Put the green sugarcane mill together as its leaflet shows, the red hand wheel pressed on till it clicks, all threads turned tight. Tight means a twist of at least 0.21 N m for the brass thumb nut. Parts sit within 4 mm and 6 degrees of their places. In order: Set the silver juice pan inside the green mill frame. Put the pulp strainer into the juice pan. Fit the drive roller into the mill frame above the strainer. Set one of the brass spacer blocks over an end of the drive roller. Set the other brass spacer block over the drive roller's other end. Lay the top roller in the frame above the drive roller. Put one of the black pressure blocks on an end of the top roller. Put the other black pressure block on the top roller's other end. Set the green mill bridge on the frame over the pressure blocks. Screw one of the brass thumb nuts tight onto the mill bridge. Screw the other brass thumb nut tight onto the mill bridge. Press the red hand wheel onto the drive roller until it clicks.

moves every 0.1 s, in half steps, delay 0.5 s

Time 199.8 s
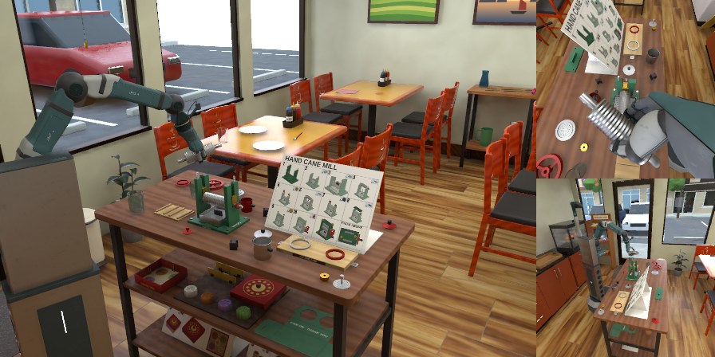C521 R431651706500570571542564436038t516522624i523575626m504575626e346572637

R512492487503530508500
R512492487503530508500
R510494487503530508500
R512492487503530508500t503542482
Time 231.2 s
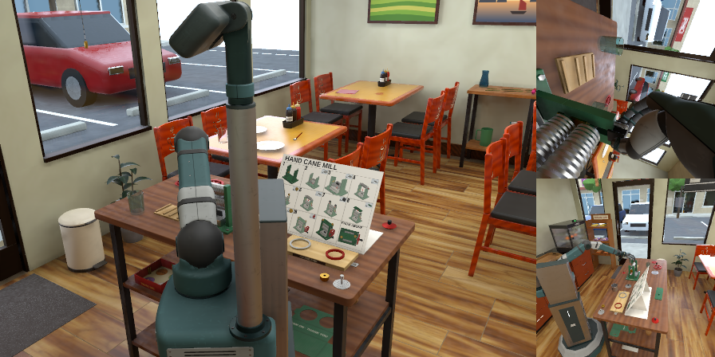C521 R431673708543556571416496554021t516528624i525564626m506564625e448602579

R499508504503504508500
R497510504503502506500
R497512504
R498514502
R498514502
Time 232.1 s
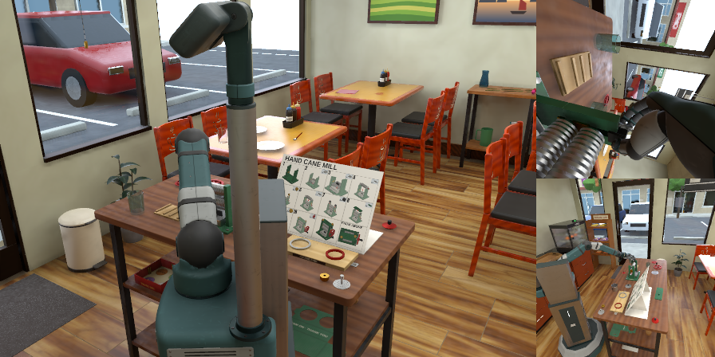C521 R431675709541557571418490556021t514527624i525563625m506564625e448604580

hold
hold
R500500500500500500500
hold
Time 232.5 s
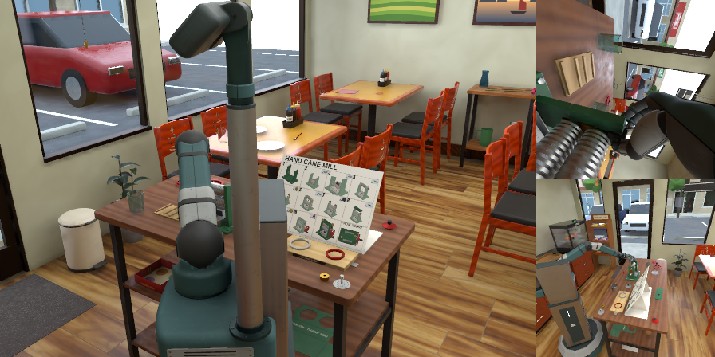C521 R431677709541557571418490556021t514527624i525562625m506564625e448605581

hold
hold
Rt504520494i498490497m499492497
Rt502509498i499496499m500497499
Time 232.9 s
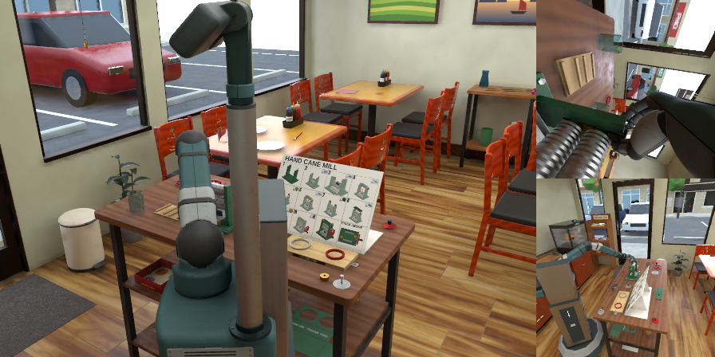C521 R431677709541557571418490556021t515527624i525563625m506564625e448605581

Rt500499500i500501500m500501500
Rt500497500i500503500m500503500
Rt500496500i500505500m500505500
Rt500493500i500510500m500508500
R500500500t500495500i500508500
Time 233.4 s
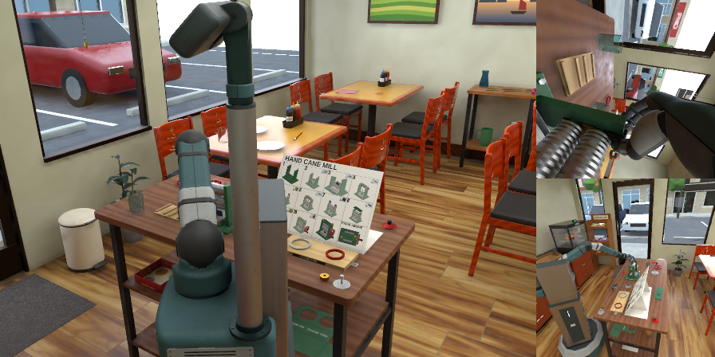C521 R431677709541557571418490556021t515527624i525563625m506564625e448605581

Rt500498500i499504500m500504500
hold
R500500500
hold
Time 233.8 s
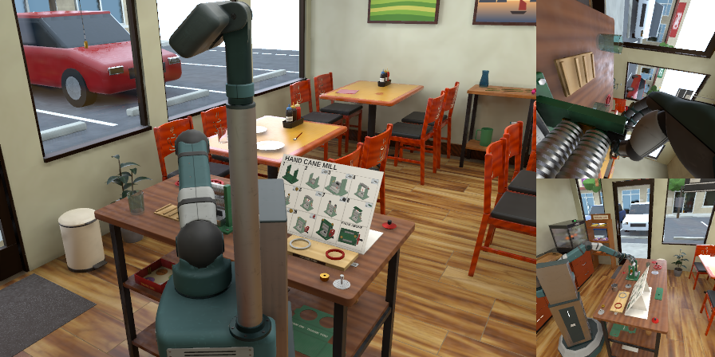C521 R431677709541557571418490556029t515523624i525567625m506568625e448605581

hold
R500486500
R500468502t500498500i500503500m500502500
R500448500
R500436500m500502500
R500444500
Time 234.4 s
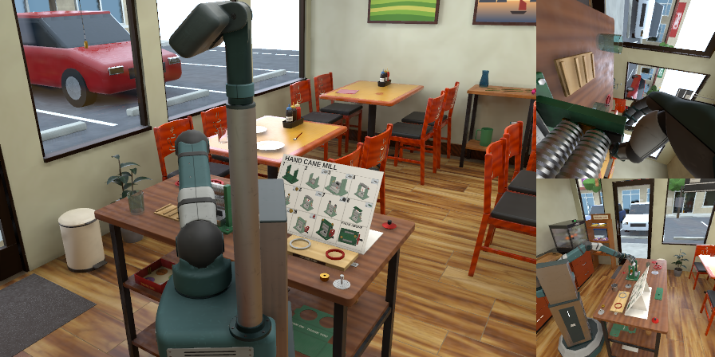C521 R431678709541557571418490556038t515520624i524573625m506573625e448605581

R498456498
R489458490495502505500
R479456479490502511500
R468468469486504514500
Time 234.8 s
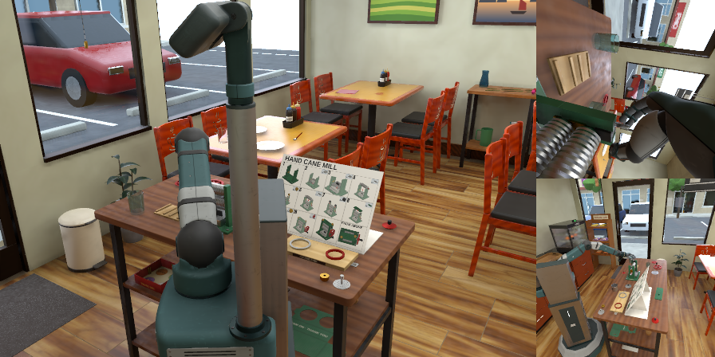C521 R431670709541557571418490556041t515519624i524575626m506575625e449601579

R460486464482504516500
R456494464479506517500
R457494462478506517500
R457494460478506517500
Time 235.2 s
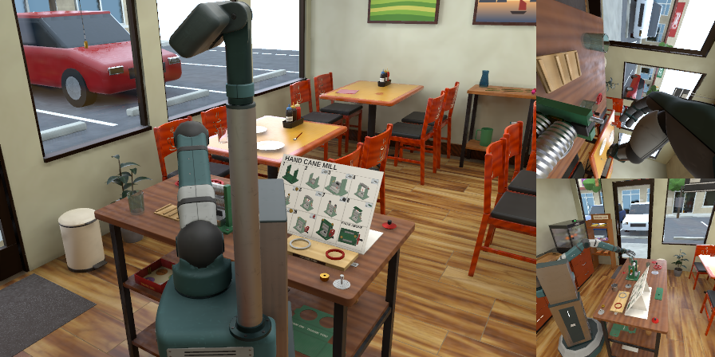C521 R429660708540559570418489556042t515518624i524575626m506575625e449595575

R455494460479506517500
R455496462480508515500
R455496462478508515500
R455494462478508513500
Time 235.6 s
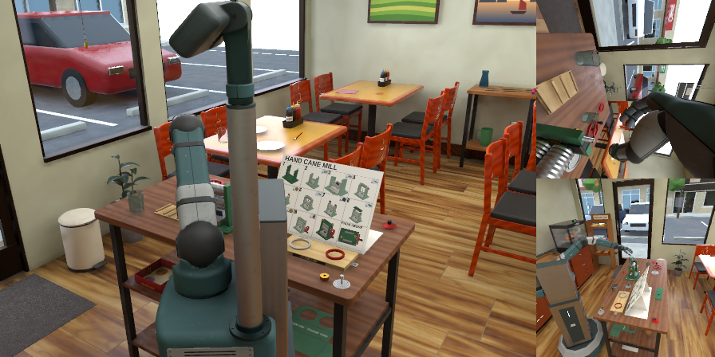C521 R421657700534572560421487561042t515518624i524575626m506575625e446591571

R455494460478510513500
R455496460478510513500
R455496462478510513500
R455496462478510511500
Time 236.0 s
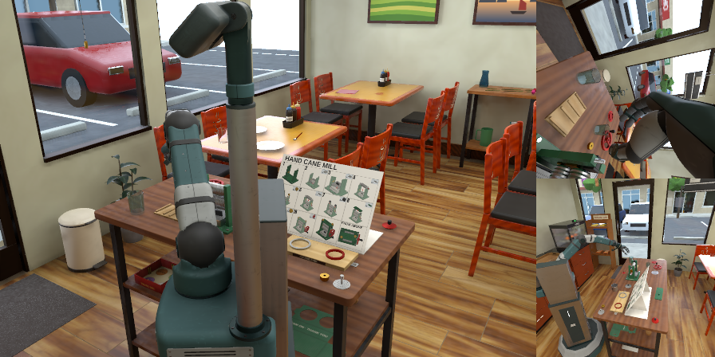C521 R411657691528584546426488566042t515518624i524575626m506575625e443588568

R457496462479510509500
R464496469483508508500
R473498478487506506500
R483500488492504503500
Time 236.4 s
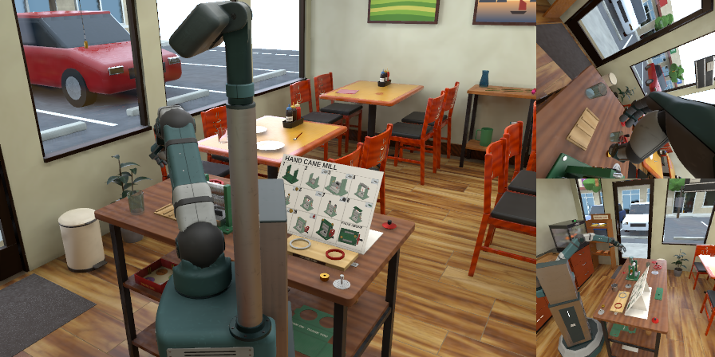C521 R402656682522593530432492573042t515518624i524575626m506575625e440587566

R491500493496502501500
hold
hold
hold
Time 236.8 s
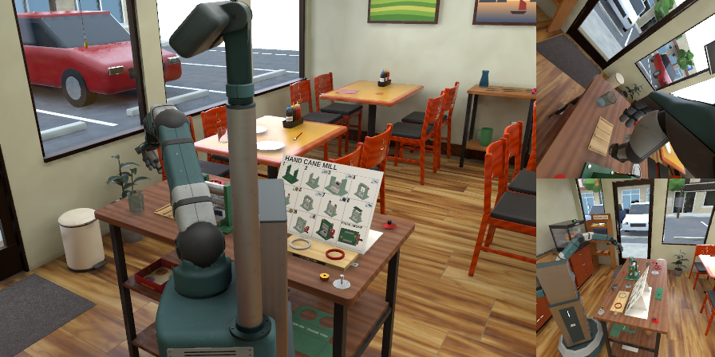C521 R394655674517597516437498578042t515518624i524575626m506575625e438587565

B500500499
B500500493
B500500481
R502500500 B500500467
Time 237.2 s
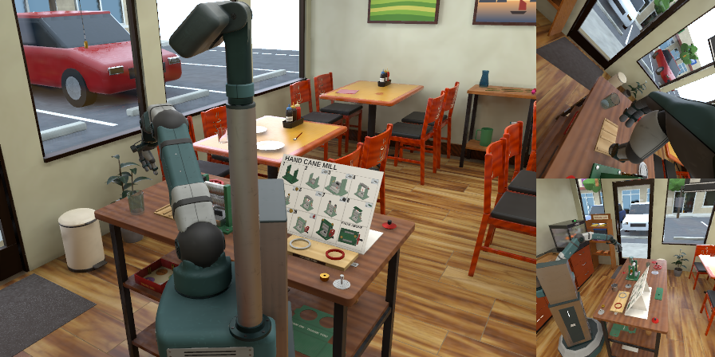C521 R392655673516598513439500579042t515518624i524575626m506575625e437587565

B500500454
R502500502 B500500443
B500500435
R502500500 B500500429
B500500424
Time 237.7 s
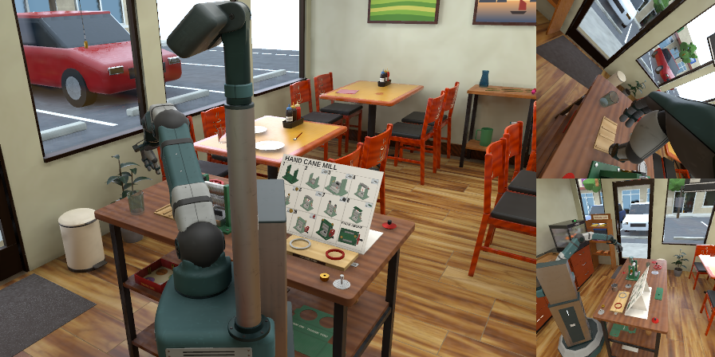C521 R398655676517598512441500581042t515518624i524575626m506575625e440587567

B500500423
B500500425
B500500429
B500500436
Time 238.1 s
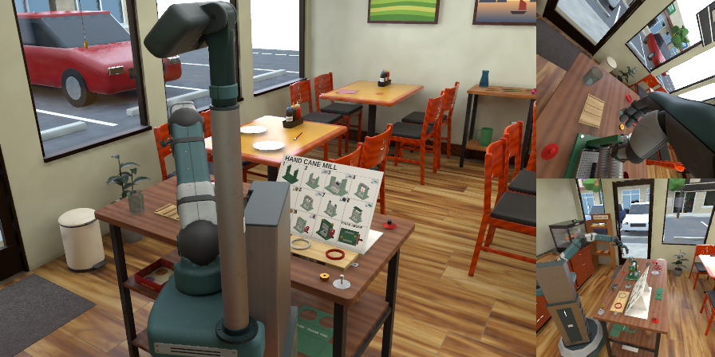C521 R429655687519598509456500590042t515518624i524575626m506575625e452587573

B500500445
B500500456
B500500468
R498498500 B500500483
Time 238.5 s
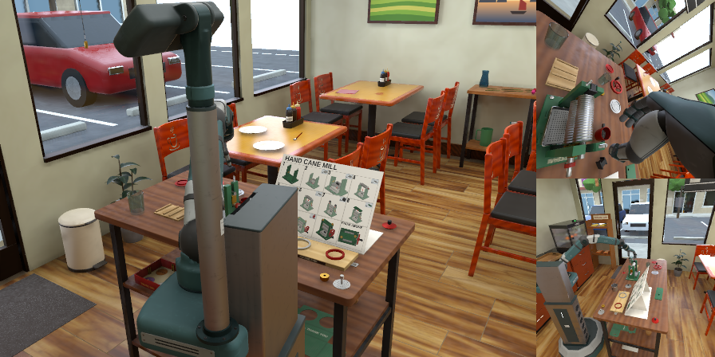C521 R471655693520598505477500597042t515518624i524575626m506575625e468587577

B503500494
R496500499 B514500500
B527500501
B532500501
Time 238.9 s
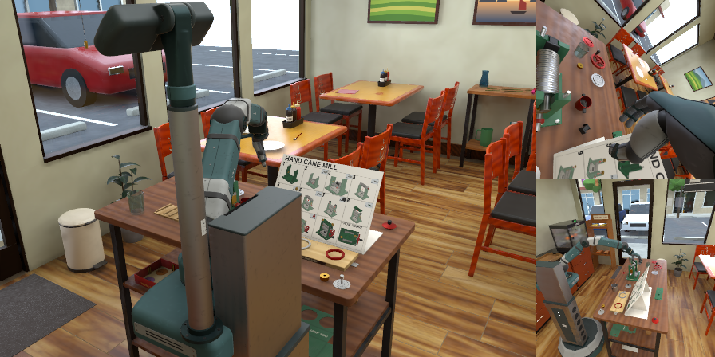C521 R499655692521598502493500600042t515518624i524575626m506575625e478587577

B524500501
hold
hold
hold
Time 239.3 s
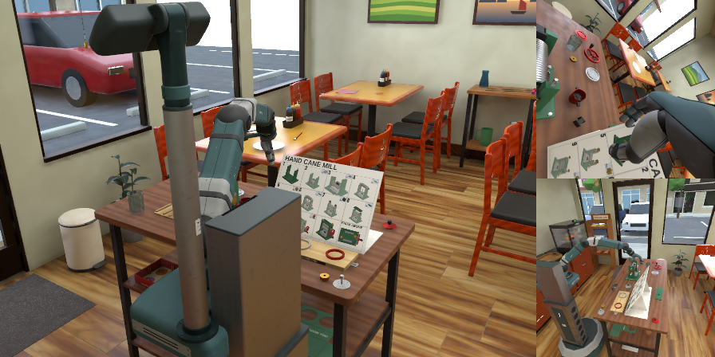C521 R500655693520598502495500600042t515518624i524575626m506575625e474587580

hold
hold
hold
R501516504
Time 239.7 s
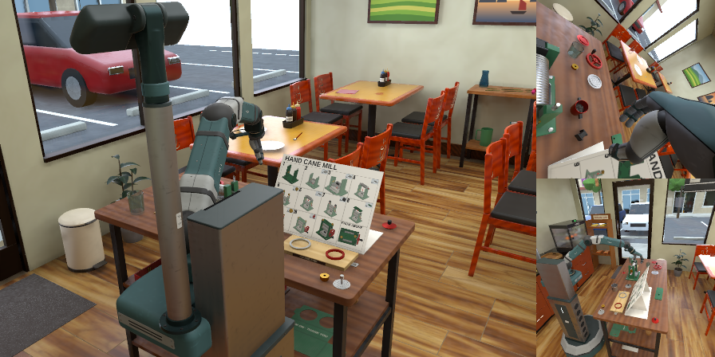C521 R492655698521598501494500600042t515518624i524575626m506575625e469587584

R500538512500498498500
R501564522501496496500
R504582529501496496500
R504592531501496496500
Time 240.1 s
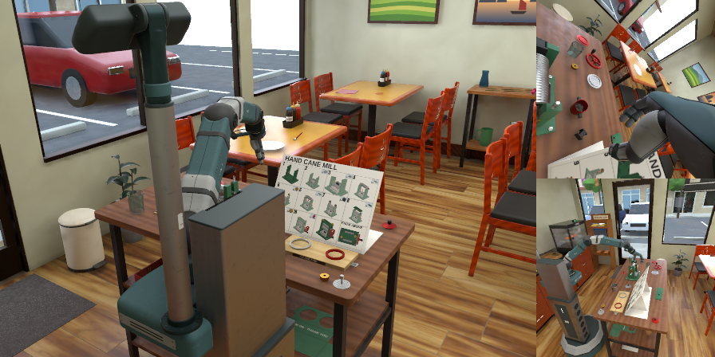C521 R493655698521598501494500600042t515518624i524575626m506575625e469587584

R502596531501494496500
R502594527501494496500
R503594523501496496500
R502592518
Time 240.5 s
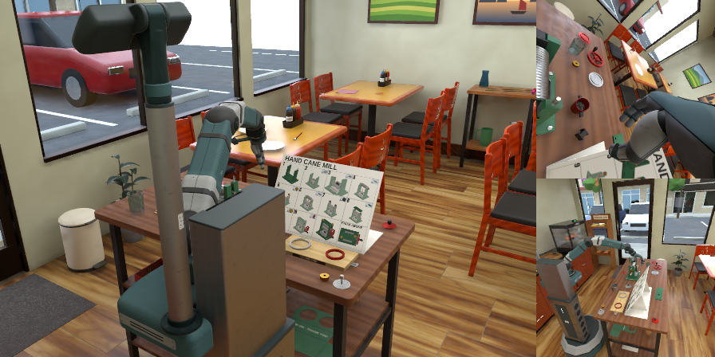C521 R493665701522597502492500600042t515518624i524575626m506575625e470594589

R501584510502498498500
R499552504
R500522500
R500504500
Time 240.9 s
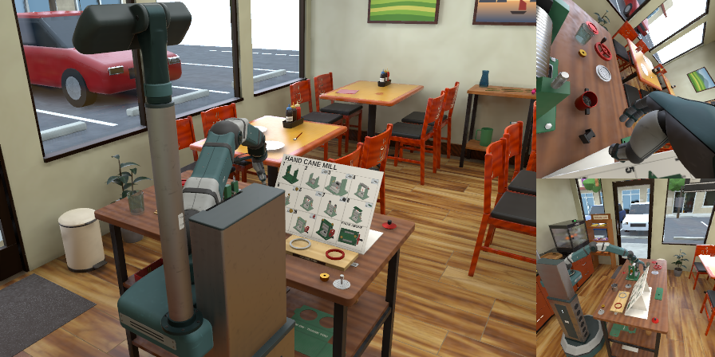C521 R494685708525597502489501599042t515518624i524575626m506575625e471608597

hold
hold
hold
R502514502500504502500
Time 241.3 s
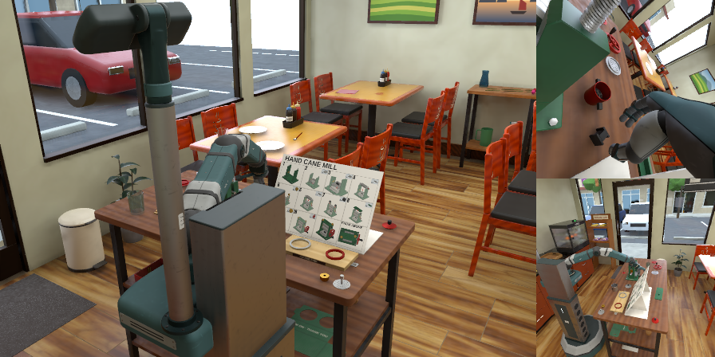C521 R494700710526597503487500599042t515518624i524575626m506575625e471615599

R505530507499506506500
R507546509499510506500
R509550509501510508500
R505550507501508506500
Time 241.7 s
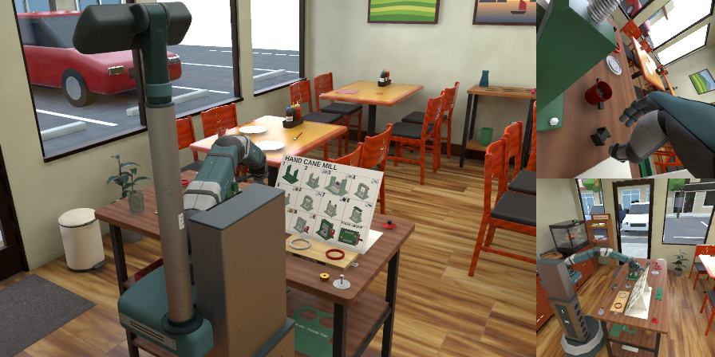C521 R494700710526597503487500599042t515518624i524575626m506575625e471615599

R503542504
R502532502
R500522500
R500514500
